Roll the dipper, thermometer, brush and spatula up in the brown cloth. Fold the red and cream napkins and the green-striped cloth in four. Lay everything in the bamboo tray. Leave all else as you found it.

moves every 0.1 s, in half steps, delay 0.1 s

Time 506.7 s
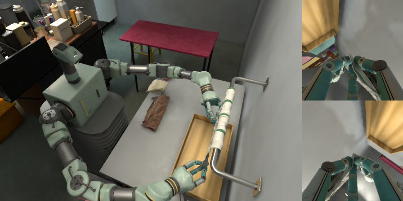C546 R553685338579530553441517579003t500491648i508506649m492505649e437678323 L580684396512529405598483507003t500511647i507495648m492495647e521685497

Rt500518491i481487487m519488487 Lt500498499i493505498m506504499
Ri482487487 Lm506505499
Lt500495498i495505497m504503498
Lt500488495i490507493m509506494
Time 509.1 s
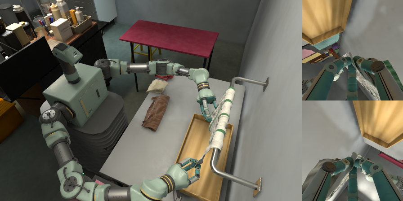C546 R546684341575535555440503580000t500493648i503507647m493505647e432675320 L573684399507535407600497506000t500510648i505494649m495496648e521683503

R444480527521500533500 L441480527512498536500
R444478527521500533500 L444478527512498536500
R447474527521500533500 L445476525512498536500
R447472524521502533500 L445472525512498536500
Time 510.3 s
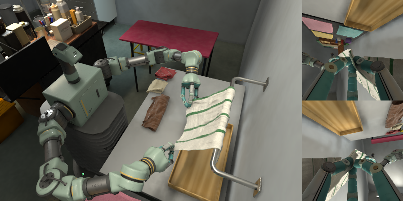C546 R521669353554550567458447573000t500493648i503507646m492504647e421659316 L548669411484550415583553516000t500509648i505494649m495497648e519668513

R452440521519506529500 L454438522511496535500
R454438522518506528500 L454438522511494532500
R455436521516506526500 L455436521509494531500
R457434520516506526500 L455434521511494529500
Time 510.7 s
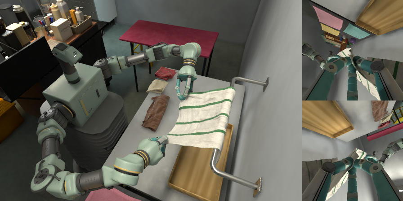C546 R514660356548551571470433568000t500493648i502507646m492504647e419653316 L541660414476552418571567522000t500509648i505495649m495497648e518662514

R457432520518506528500e493458513 L457432520511494529500
R458432521518508528500 L457432520511492529500
R457430522516508526500 L457432520509492528500
R457430522515508528500 L457432520509492528500
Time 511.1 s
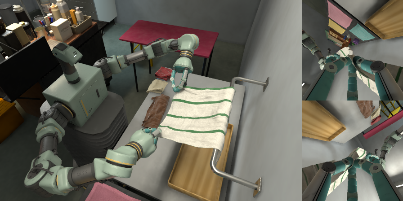C546 R507650359542551575483423562000t500493648i502507646m492503647e417647318 L534650418471552420558576529000t500509648i505495649m495497648e517656514

R454432522515508525500 L455432521509492528500
R454434522513508524500 L454434522508492527500
R451434522510508521500 L451434522509492522500
R451434522508508518500 L450434524508492518500
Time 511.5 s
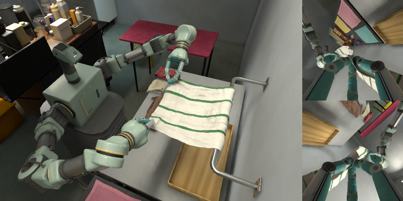C546 R500639362539551577498417556000t500493648i502507646m492503648e414641319 L527639421467551421544583535000t500509648i505495649m495497648e515650515

R450434524506508517500 L448434523509490514500
R448436525505510515500 L447436524509490514500
R447440527505510515500 L447440524509490514500
R444444527505510515500 L445444525509490514500
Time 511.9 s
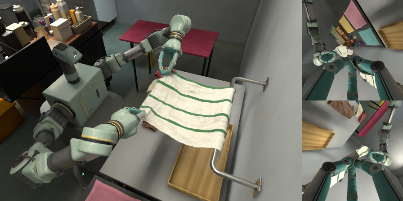C546 R493629366537552577509415552000t500493648i501507646m492503648e411636321 L519629424466552422534584541000t500509648i505495649m495497648e512644517

R443452526505508513500 L444450527507492513500
R441456527503506511500 L440456528507494510500
R437462529500504508500 L437462529
R434466531499502507500 L434466531504498504500
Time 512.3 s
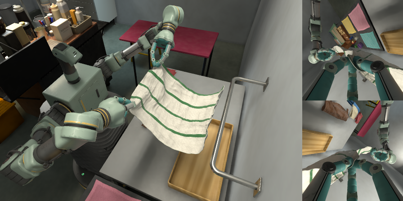C546 R484621370537553576518415550000t500493648i501507646m492503648e405631321 L511621428466553422526585547000t500509648i505495649m495497648e509639519

R432470534 L432470531504498501500
R430472533499500504500 L430474533506500503500
R434478531499500504500 L433478530
R441484527 L441484527
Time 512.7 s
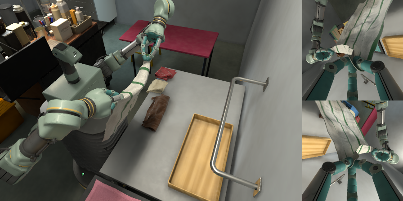C546 R474616375536554576521416550000t500493648i501507646m492503648e399629321 L500616433466555423524584549000t500509648i505495649m495497648e507636523

R454490522499500504500 L454488522501500501500
R465492516 L465492516503500500500
R478494512 L478494512
hold
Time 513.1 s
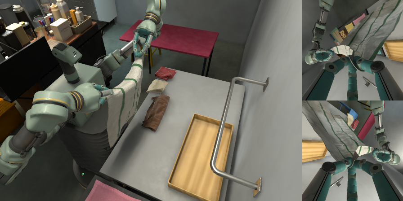C546 R465614378535556575523417551000t500493648i501507646m492503648e395629321 L492614436466556424524583550000t500509648i505495649m495497648e505635526

L494498503
hold
hold
hold
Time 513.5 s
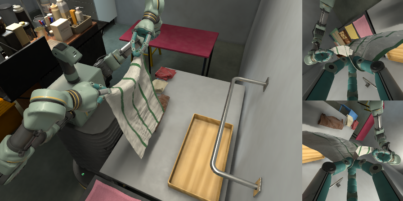C546 R464614379535556575523417551000t500493648i501507646m492503648e394629321 L491614437466556425524583551000t500509648i505495649m495497648e504634526

hold
B498498500
B492490500
B484478499
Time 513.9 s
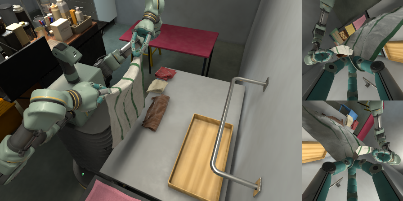C546 R464614379535556575523417551000t500493648i501507646m492503648e394629321 L491614437466556425524583551000t500509648i505495649m495497648e504634526

B475465499
B467456498
B463450499
B462449498
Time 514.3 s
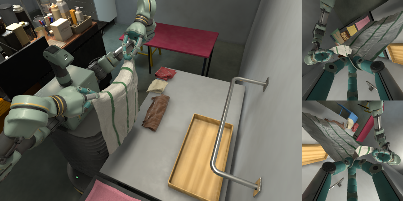C546 R451614372535556575524417551000t500493648i501507646m492503648e380629313 L478614430465556425524583551000t500509648i505495649m495497648e491634519

B464452499
B468459499
B476468499
B485479499
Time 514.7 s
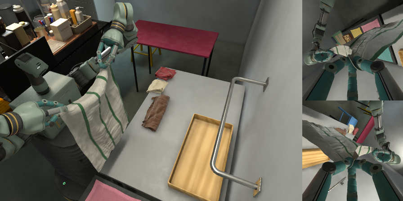C546 R428614359536556575523417550000t500493648i501507646m492503648e359629302 L456614417465557425524582551000t500509648i505495649m495497648e471634507

hold
hold
hold
hold
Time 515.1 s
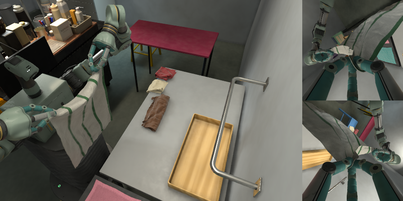C546 R423614356536556575524417550000t500493648i501507646m492503648e353628299 L451614414465556425524583551000t500509648i505495649m495497648e465635504

hold
hold
L493496499500500500500
hold
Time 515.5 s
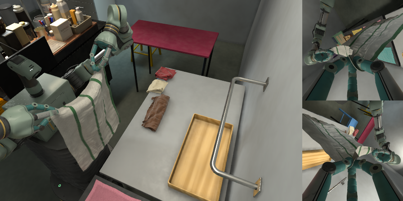C546 R424614357536556575524417551000t500493648i501507646m492503648e353629299 L451614415465556425524583551000t500509648i505495649m495497648e465634504

hold
hold
hold
hold
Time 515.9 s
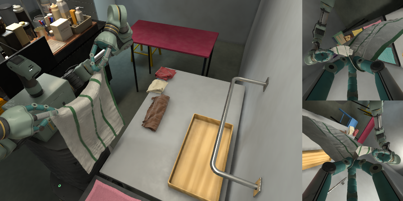C546 R424614356535556575524417551000t500493648i501507646m492503648e353629299 L451614415465556425524583551000t500509648i505495649m495497648e465634504

R495502509 L493502507
R493508516499500501500 L491508516501500499500
R488516527 L488516527
R484522537496500502500 L484522537504500498500
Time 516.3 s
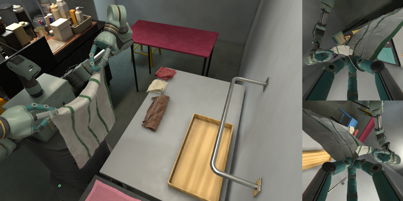C546 R423615357535556575524417551000t500493648i501507646m492503648e353629299 L451615415465556425524583551000t500509648i505495649m495497648e465635504

R479530546496498502500 L480530547504500498500
R479538551493498502500 L476538552506500497500
R480544550494498503500 L479544551506498497500
R484550546493500504500 L483548547507498496500
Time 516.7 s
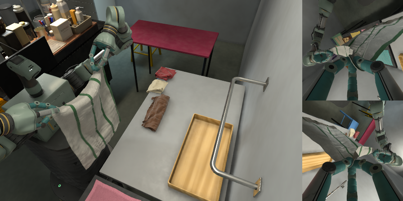C546 R421619363534558574524419553000t500493648i501507646m492503648e351630298 L448619421466558426525581553000t500509648i505495649m495497648e464638511

R490552537494500503500 L490552537508500497500
R497554530494500503500 L494554530
R499558524494500503500 L498558523507500498500
R502560521494500503500 L501560520506500497500
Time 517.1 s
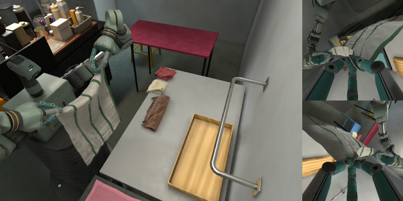C546 R419628370533561572526421555000t500493648i501507646m492503648e350631297 L446628428467561428526579556000t500509648i505495649m495497648e463643518

R502564518494500503500 L499562518506500497500
R500566517494500503500 L500566517506500497500
R500568514 L500568514506500497500
R499568513496500502500 L500570511
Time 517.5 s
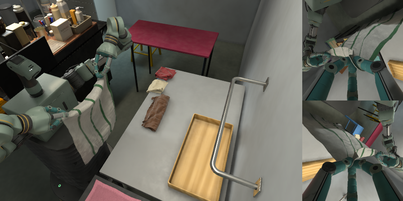C546 R420638373532564570527423558000t500493648i501507646m492503648e351634296 L446638431468564430527577558000t500509648i505494649m495497648e462649523

R500564508496500502500 L500566508504500498500
R499558507494500500500 L500558506504500498500
R499546504496500502500e501510496 L499546504504500498500
R497534503e500506497 L497534503
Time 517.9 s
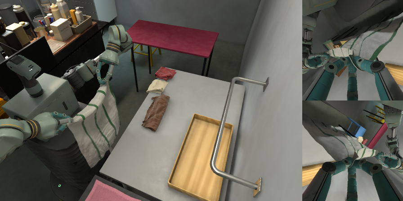C546 R420649375532566568528425560000t500493648i501507646m492503648e351637294 L447649433468566431527575560000t500509648i505494649m495497648e461654527

R499520501e500502500 L497522500
hold
hold
R497498500
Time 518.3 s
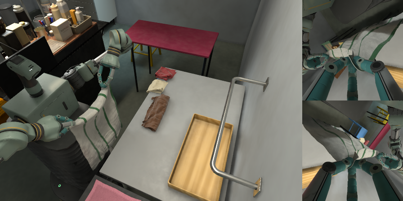C546 R420654375531567568528425560000t500493648i501507646m492503648e350638293 L447654433469567432528575560000t500509648i505494649m495497648e461657529

hold
hold
hold
hold
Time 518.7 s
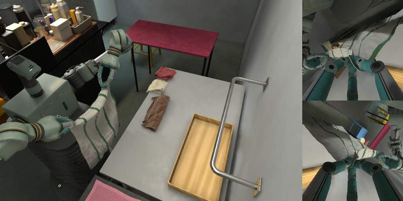C546 R420654375531567568528425560000t500493648i501507646m492503648e350638294 L447654433469567432528575561000t500509648i505494649m495497648e461657529

R499498499
hold
hold
hold
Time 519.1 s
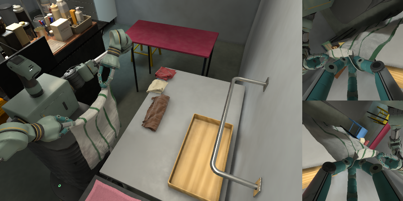C546 R420654375531567568528425560000t500493648i501507646m492503648e350638294 L447654433469567432528575561000t500509648i505494649m495497648e461657529

R497498500
hold
hold
hold
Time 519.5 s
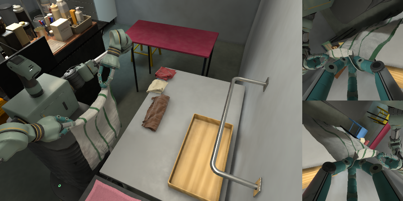C546 R420654375531567568528425560000t500493648i501507646m492503648e350638293 L447654433469567432528575561000t500509648i505494649m495497648e461657529

hold
hold
hold
hold
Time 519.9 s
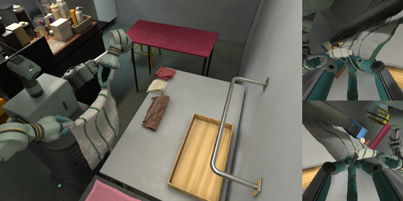C546 R420654375531567568528425560000t500493648i501507646m492503648e350638293 L447654433469567432528575561000t500509648i505494649m495497648e461657529

hold
hold
L500498500
R503500497 L506498497
R511502494 L511500494
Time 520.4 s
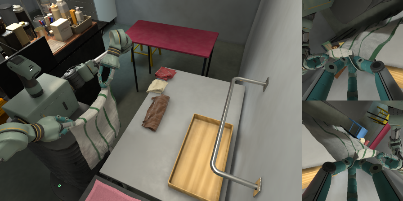C546 R420654375531567568528425560000t500493648i501507646m492503648e350638293 L447654433469567432528575561000t500509648i505494649m495497648e461657529

R521504490 L521502490501500499500
R531506485497500500500 L529506484
R542508479 L542508479
R550510476 L549510475501500499500
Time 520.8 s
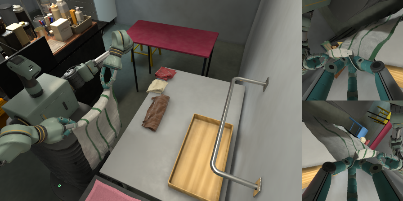C546 R424655373531567567528426561000t500493648i501507646m492503648e352639293 L451655431469567433528574561000t500509648i505494649m495497648e462657527

R556510476499500501500 L555512475
R557512474 L556512473503500500500
R557512474497500500500 L556512473
R556512473497500500500 L556512473503500497500
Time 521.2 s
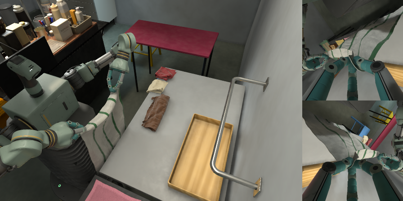C546 R433657369530568567529426562000t500493648i501507646m492503648e358639294 L460657427469568433528574561000t500509648i505494649m495497648e465657523

R556512473 L556514473503500497500
R556514473 L556514473
R556514473497500500500 L556514473
R556514473 L556514473501498499500
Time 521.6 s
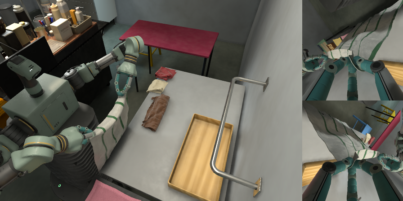C546 R443659364530569566528427562000t500493648i501507646m492503648e364640295 L469659422469569434529573562000t500509648i505494649m495497648e468657518

R556514473497500500500 L556514473
R557514474 L556514473501500496500e516492463
R557516474497502497500 L556514473
R557516474 L556514473
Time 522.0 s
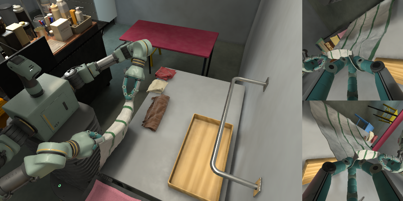C546 R452662360530569565529428563000t500493648i501507646m492503648e370640296 L479662418470570435529572563000t500509648i505494649m495497648e471657512

R555516475497502497500 L556516473500498497500
R555516475497500497500 L556516473500498497500
R555516475 L556516473
R556518473497500497500 L555516475500500494500
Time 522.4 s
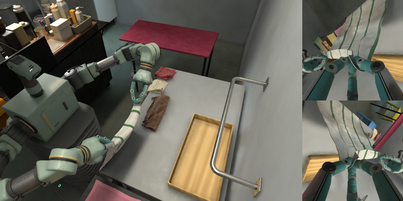C546 R461665356531570564528429564000t500493648i501507646m492503648e377641298 L488665414471570435530571563000t500509648i505494649m495497648e473656507

R556518473 L555518475
R555516475497500497500 L555518475500500494500
R555516475496500496500 L555518475498498496500
R555516475496500493500 L555518475497498494500
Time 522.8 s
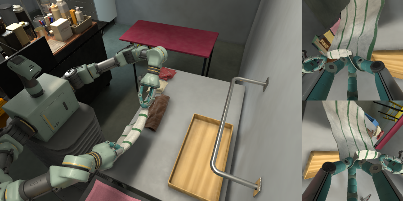C546 R471668351532570564527429565000t500493648i501507646m492503648e383643301 L497668410472571435532571563000t500509648i505494649m495496648e475656500

R555520475 L555518475496498493500
R553520476498502493500 L553518473497500492500
R549518478497502494500 L547516476497500492500
R542514479497502494500 L542514479
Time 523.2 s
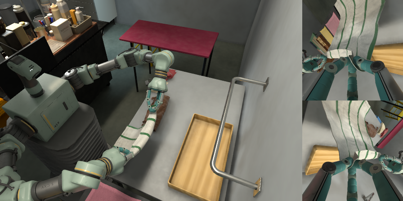C546 R480672347534570562525429566000t500493648i501507646m492503648e390645304 L507671405475570433534571562000t500509648i505494649m495496648e477657494

R532510484497500494500 L531512485498500496500
R521508490 L524508489498500496500
R511504494
hold
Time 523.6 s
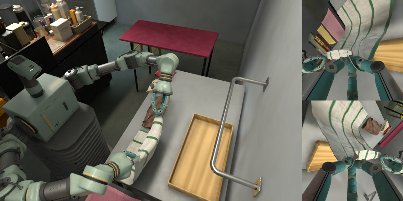C546 R486674344536570562523429567000t500493648i501507646m492503648e395647306 L512674403476570433536571561000t500509648i505494649m495496648e478657489

hold
hold
hold
L497498500
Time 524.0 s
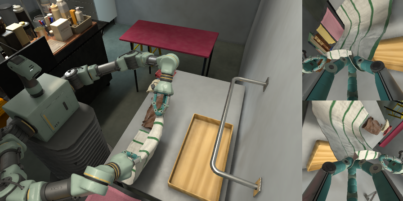C546 R486674344536570561523430567000t500493648i501507646m492503648e395647306 L513674402477570433537570561000t500509648i505494649m495496648e478657488

hold
hold
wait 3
R499504501 L497502500
R500510500 L499508499
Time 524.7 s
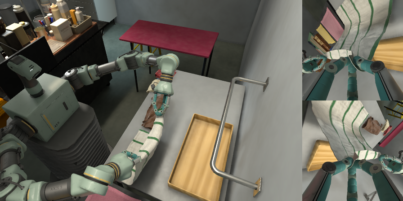C546 R486674344536570561523429567000t500493648i501507646m492503648e395647306 L513674402477570433536570561000t500509648i505494649m495496648e478657488

R500520500499500499500 L500518500
R501526499 L501526499
R500536500 L500536500501500499500
R500544500499500501500 L499544499
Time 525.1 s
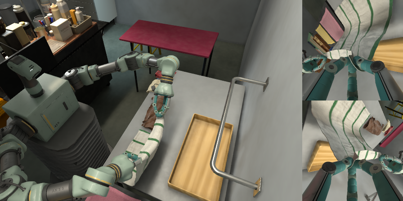C546 R487677344536570561523430567000t500493648i501507646m492503648e395648306 L513677402477570433537570561000t500509648i505494649m495496648e479659488

R500548500 L500548500
R500548500 L499550499503498500500
R499550501497500500500e506520497 L497550500503498500500
R496548502496500502500 L496548502504498498500
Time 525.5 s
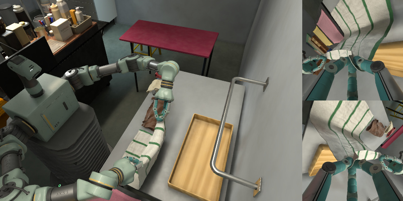C546 R487685344536571561523430568000t500493648i501507646m492503648e396652305 L514685402477571433537570562000t500509648i505494649m495496648e479663489

R492548503496502502500 L492548503504500498500
R487546505494502503500 L489546506506500497500
R485548507 L483548506506500497500
R480548509494500503500 L479546508506500497500
